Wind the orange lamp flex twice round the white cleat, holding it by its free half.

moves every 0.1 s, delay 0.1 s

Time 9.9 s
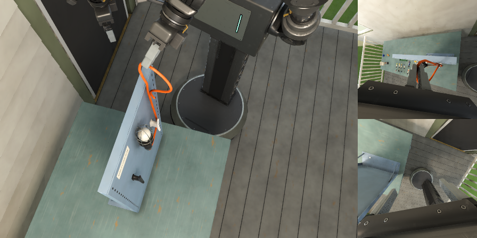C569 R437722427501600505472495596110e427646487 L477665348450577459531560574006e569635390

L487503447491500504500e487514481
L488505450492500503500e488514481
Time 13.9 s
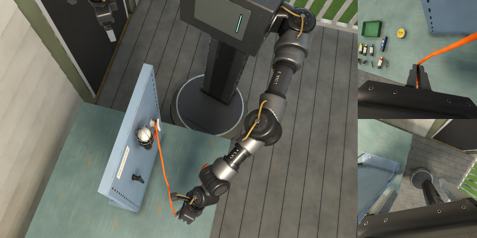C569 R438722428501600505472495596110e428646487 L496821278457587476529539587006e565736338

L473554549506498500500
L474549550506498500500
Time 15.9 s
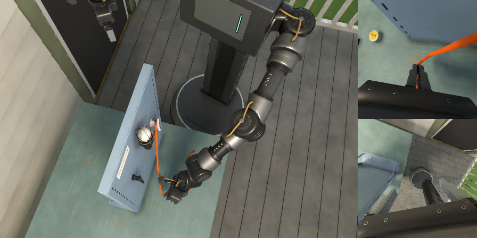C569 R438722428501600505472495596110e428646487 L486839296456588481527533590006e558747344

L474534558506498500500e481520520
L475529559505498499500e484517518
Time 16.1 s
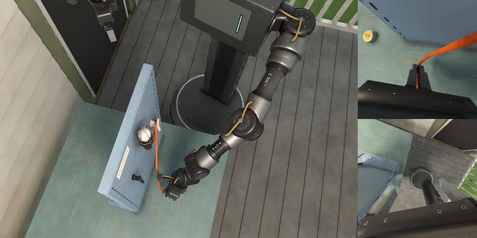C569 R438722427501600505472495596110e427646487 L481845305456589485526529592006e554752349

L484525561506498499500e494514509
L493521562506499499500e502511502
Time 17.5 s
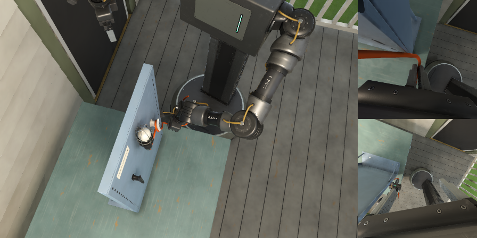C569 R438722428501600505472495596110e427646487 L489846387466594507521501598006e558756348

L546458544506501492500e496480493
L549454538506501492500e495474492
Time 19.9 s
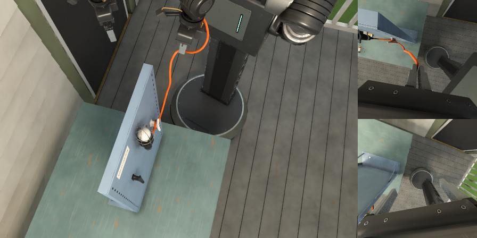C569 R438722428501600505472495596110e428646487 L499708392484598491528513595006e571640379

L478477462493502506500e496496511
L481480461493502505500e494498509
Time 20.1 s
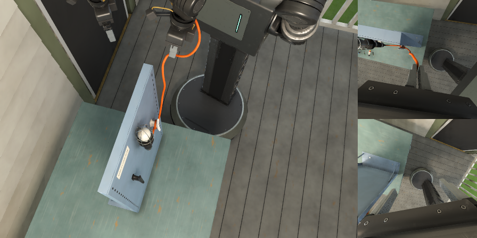C569 R437723428501600505472495596110e427646487 L493702385481597487529519594006e569638383

L480482461493502505500e492500506
L480484464494502505500e491501504
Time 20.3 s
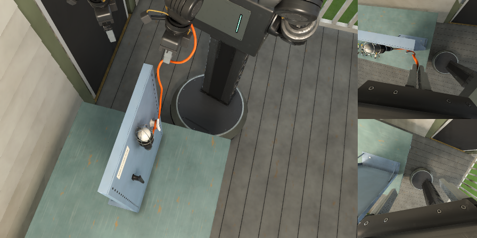C569 R438722427501600505472495596110e427646487 L488698375477596482529524592006e567638385

L485490476e494502502
L493494489497501502500
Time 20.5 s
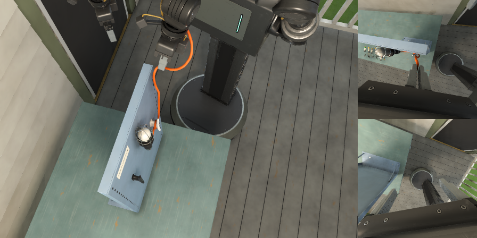C569 R438722427501600505472495596110e427646487 L485696370475595480530527591006e566639385

hold
hold
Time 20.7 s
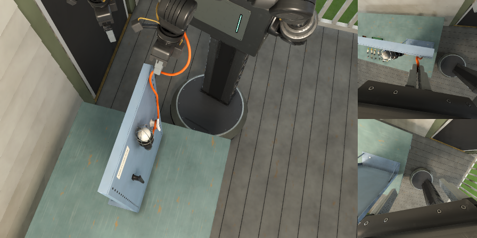C569 R437723427501600505472495596110e427646487 L483696367474594479530529591006e565639385

hold
hold
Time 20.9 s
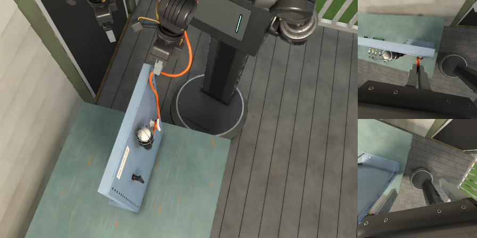C569 R438722427501600505472495596110e427646487 L483695367473594478530530591006e565639386

hold
L494493480498501502500
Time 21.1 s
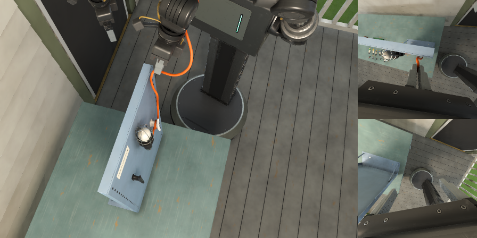C569 R438722427501600505472495596110e427646487 L484695367473594478530530591006e565639386

L489488460495502504500
L485489445494503505500
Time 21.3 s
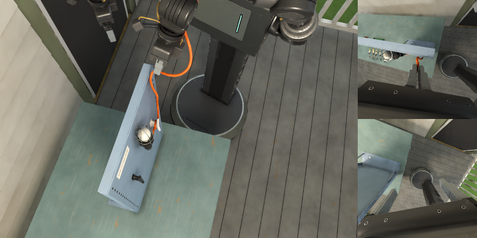C569 R438722428501600505472495596110e427646487 L482694363472593477530531590006e564640385

L485493443493503505500
L486497446493503505500
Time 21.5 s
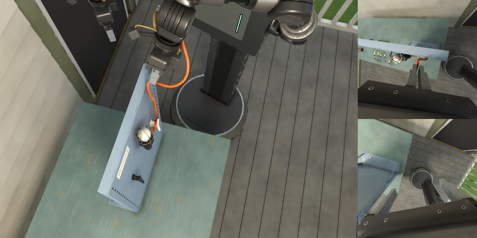C569 R438722428501600505472495596110e427646487 L479693352470592474532535588006e561642383

L487501449493502505500
L488504455494502505500
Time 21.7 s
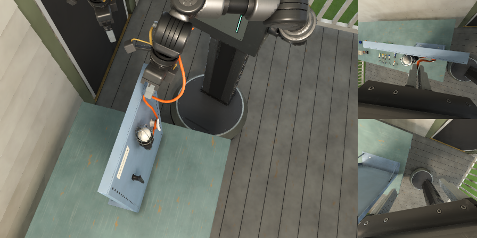C569 R438722427501600505472495596110e427646487 L476693342467590472533539586006e559645380

L493504461494501504500e494511487
L504502470495501502500e503504490
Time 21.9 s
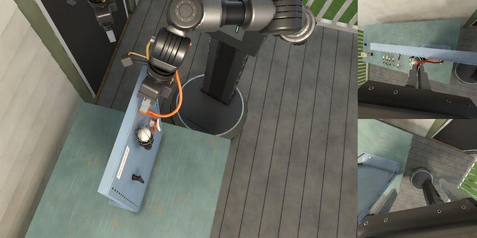C569 R438722427501600505472495596110e428646487 L474695333465589470533542584006e557648377

L516499478496500500500e513498491
L525497482497500499500e520494490
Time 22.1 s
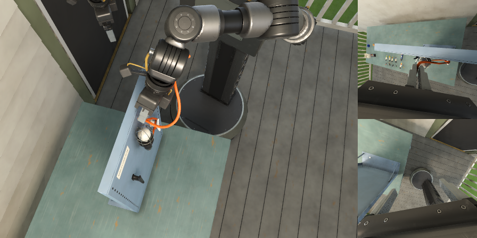C569 R437722427501600505472495596110e428646487 L475697328465588468534544583006e558648375

L528498483498500499500e522495490
L527501479498500499500e520498489
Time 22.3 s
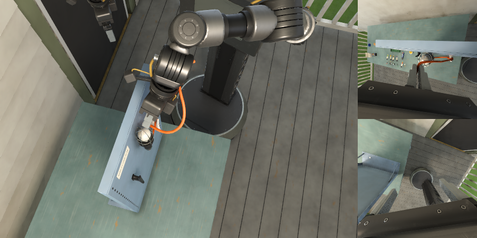C569 R437722428501600505472495596110e427646487 L479697325466588467535544583006e562648373

L523505473e516502487
L517512465497499500500e510507483
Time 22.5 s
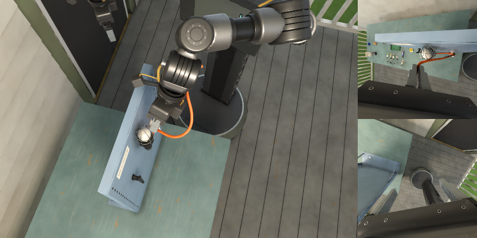C569 R438722428501600505472495596110e428646487 L483698323467589468536544582006e563648372

L512519458497499501500e506514479
L512529452e506523470
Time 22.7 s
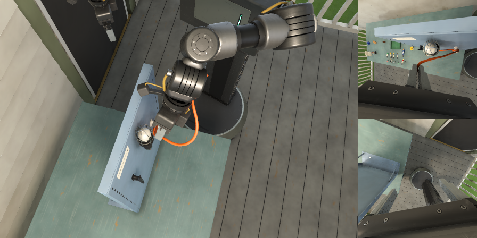C569 R438722428501600505472495596110e428646487 L486701318468589468537543582006e565649369

L512537449498500503500e507529466
L508545450e503535465
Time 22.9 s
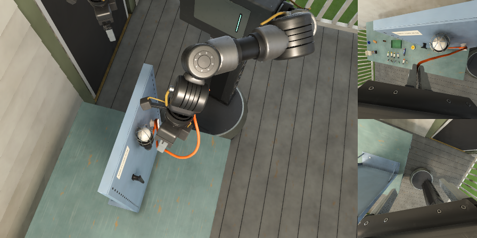C569 R437722428501600505472496596110e427646487 L487707310468589467537544582006e565654364

L500550453499499504500
L494554458499499504500
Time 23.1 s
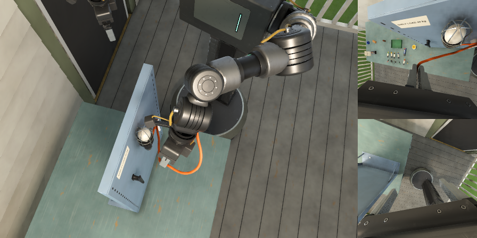C569 R438722428501600505472496596110e427646487 L488718300466588468538544581006e565664354

L491558464499499504500
L490562471499499503500
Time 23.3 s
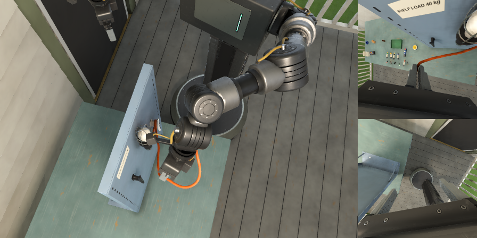C569 R438722428501600505472495596110e427646487 L487726294464588468536545582006e565668352

L490565477500499503500
L491567485500499504500
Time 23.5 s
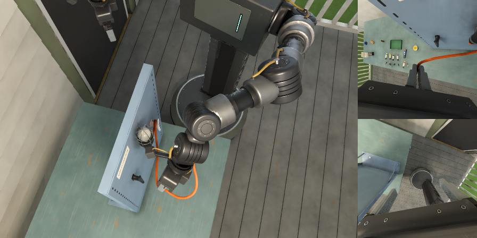C569 R438722428501600505472495596110e427646487 L485737288462587469536545582006e563676348

L492568492501499504500
L493569499501499504500e500541485
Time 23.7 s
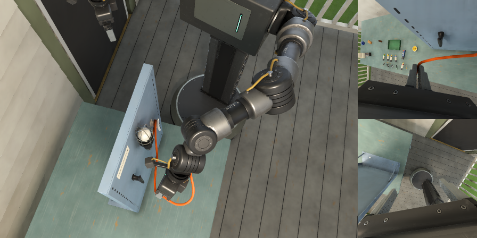C569 R438722428501600505472495596110e427646487 L483753285460586469534546582006e562689343

L494571504502499504500e500541487
L494569512502499504500e505539488
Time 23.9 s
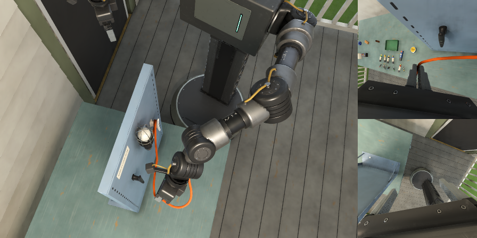C569 R438722428501600505472495596110e427646487 L482762285458586470533545583006e562693341

L495569518503499504500e504539490
L494566525503499504500
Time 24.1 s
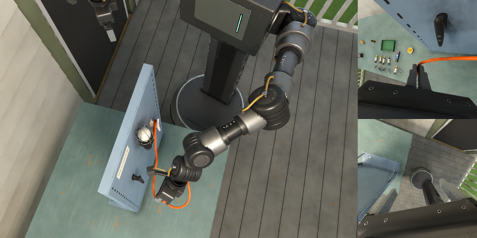C569 R438722428501600505472495596110e427646487 L480778288455585471531545584006e563703338

L493564531503499504500
L491560538503498504500
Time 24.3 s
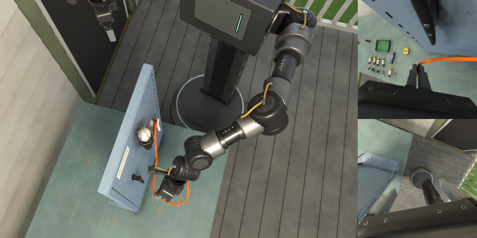C569 R438722428501600505472495596110e428646487 L479790292453584473529544585006e564711337

L491557544503498504500
Re499500500 L492553550503498504500e497534501
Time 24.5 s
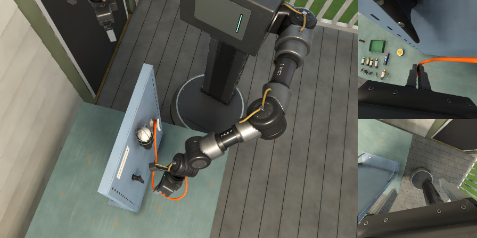C569 R438722428501600505472495596110e428646487 L477800299451583474527543586006e564718337

L494545550503498504500e499527501
L497530537
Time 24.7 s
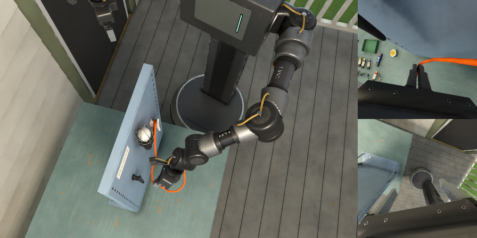C569 R438722428501600505472495596110e427646487 L475810308449582474525543587006e564723337

L500515518502499501500
hold
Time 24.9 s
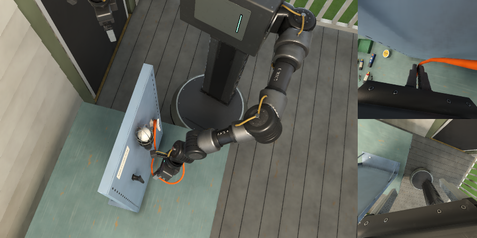C569 R438722428501600505472495596110e428647487 L475814314447581475523542588006e564725337

hold
L500503503
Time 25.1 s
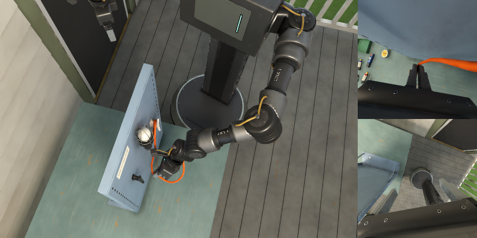C569 R438722428501600505472495596110e428647487 L475814314447581475523542588006e564725337

L500509512501500500500
L499520530502499501500
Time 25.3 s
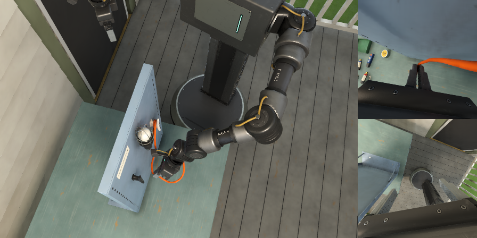C569 R438722428501600505472495596110e428647487 L475815314447581475523542588006e564725337

L500527545503499502500
L501527553503498503500e497522504
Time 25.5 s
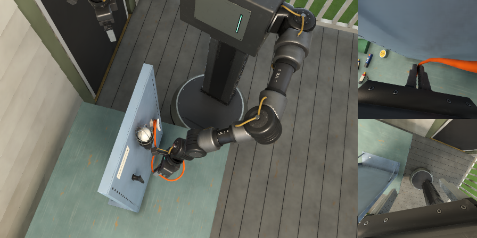C569 R438722428501600505472495596110e428647487 L474818320446581476521541589006e565729337

L504522555503498502500e495519505
L507518558503497502500e495516505
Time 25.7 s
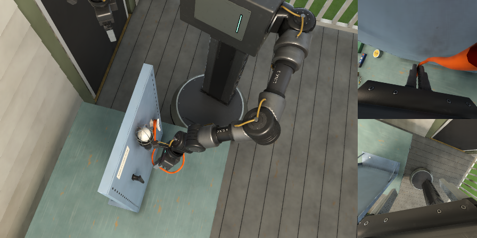C569 R438722428501600505472495596110e427646487 L475822330444580476519540590006e565732337

L511512559504497500500e494512505
L514507559505497499500e493508505
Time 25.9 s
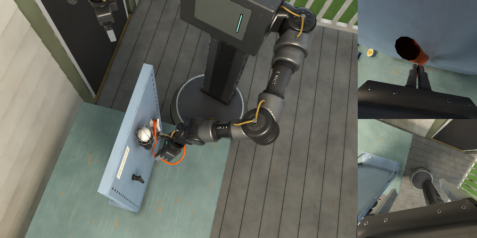C569 R438722428501600505472495596110e427646487 L475824337444579477517539590006e564733338

L515500559505498497500e489503506
L515495559505499496500e485499507
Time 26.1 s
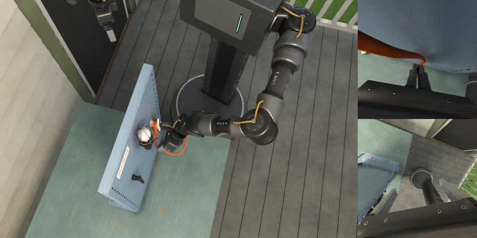C569 R438722428501600505472495596110e427646487 L479826350444580478514536592006e563735339

L515489559505499495500e480494508
L515484556505499495500e477491510
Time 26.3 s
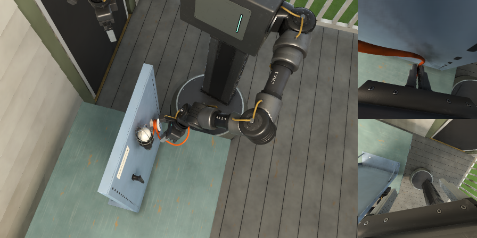C569 R438722427501600505472495596110e427646487 L481824361446582479514533593006e560734340

L514479554505499496500e474486511
L514474553505500496500e470479514
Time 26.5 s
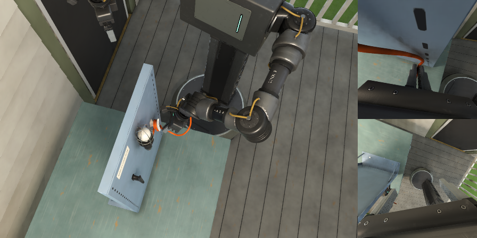C569 R438722427501600505472495596110e427646487 L484821370448583481514530595006e556732341

L513469549505500496500
L512467544504500496500
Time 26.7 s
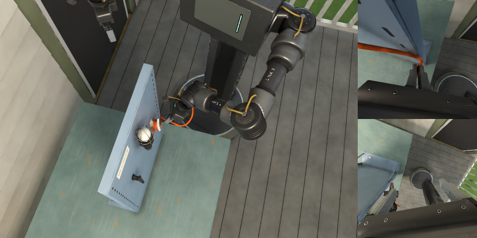C569 R438722427501600505472495596110e427646487 L486817377449584483513527595006e554729342

L510466537504500497500
L509467532503501497500
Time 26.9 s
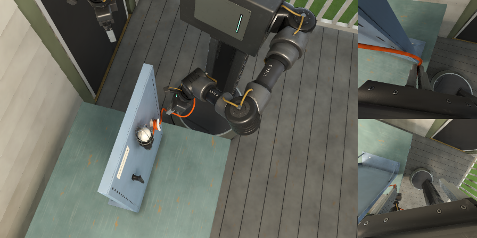C569 R438722427501600505472495596110e427646487 L488809387451586485513524596006e546721347

L508467526503501497500
L507467521503501498500
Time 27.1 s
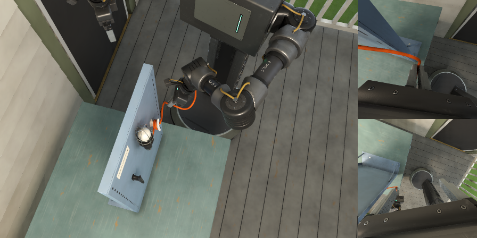C569 R438722427501600505472495596110e427646487 L489802392452587487514522597006e542715349

L505472512
L502480503501500498500
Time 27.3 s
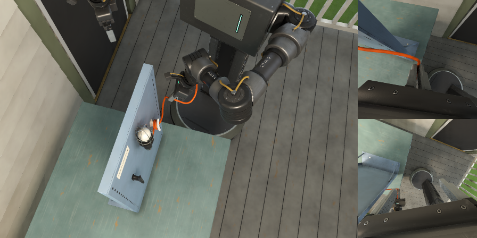C569 R438722427501600505472495596110e427646487 L490796395453587488514520597006e541709350

L500489497
L500495497
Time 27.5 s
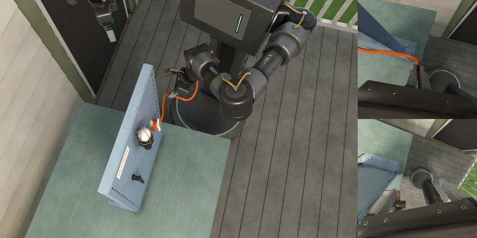C569 R438722428501600505472495596110e427646487 L490793395454588489514520597006e542707350

hold
hold
